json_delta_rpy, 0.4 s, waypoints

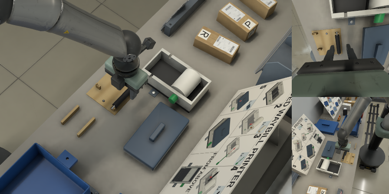R 445 -365 63, 4 0 -100, 0 -100 0, 38. Base. Camera -92 -783 1245, 41 27 -87, 62 -78 5

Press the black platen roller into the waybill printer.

{"arm": {"position": {"x": -5.3, "y": 9.4, "z": -2.8}, "rotation": {"roll": 0.3, "pitch": 2.5, "yaw": 0.0}}, "base": {"forward": 0.0, "left": 0.1, "turn_left": 0.0}}
